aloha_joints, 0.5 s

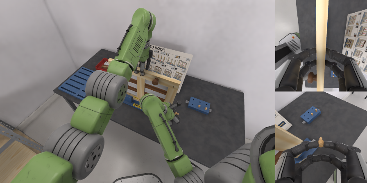R joints -18 -35 62 87 81 145 -64, 408 -255 895, 14 -60 -79, -99 -14 -6, 8, tips 20 -12 130, 18 12 131, -18 5 130, -18 -5 130. L joints -30 63 27 19 125 142 -60, 617 -113 1055, 0 0 -100, 82 -57 0, 15, tips 18 15 145, 18 -16 146, -18 -16 146, -18 15 146. Torso joints 689. Base. Head -9 52. Camera 108 -13 1529, 61 -9 -78, -15 -99 0
[-0.524, 1.107, 0.476, 0.336, 2.182, 2.472, -1.047, 0.12, 0.018, 0.015, 0.145, 0.018, -0.016, 0.146, -0.018, -0.016, 0.146, -0.018, 0.015, 0.146, -0.311, -0.612, 1.086, 1.513, 1.415, 2.535, -1.109, 0.06, 0.020, -0.012, 0.130, 0.018, 0.012, 0.131, -0.018, 0.005, 0.130, -0.018, -0.005, 0.130, 0.689, 0.000, 0.000, 0.000, -0.150, 0.900]

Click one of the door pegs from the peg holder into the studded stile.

[-0.524, 1.104, 0.480, 0.337, 2.181, 2.474, -1.048, 0.00, 0.018, -0.015, 0.128, 0.018, 0.029, 0.114, -0.018, 0.029, 0.115, -0.018, -0.028, 0.117, -0.662, -0.359, 1.095, 1.175, 1.129, 2.561, -1.049, 0.00, 0.018, 0.008, 0.116, 0.017, -0.018, 0.107, -0.018, -0.023, 0.106, -0.018, 0.023, 0.106, 0.689, 0.000, 0.000, 0.000, -0.150, 0.900]
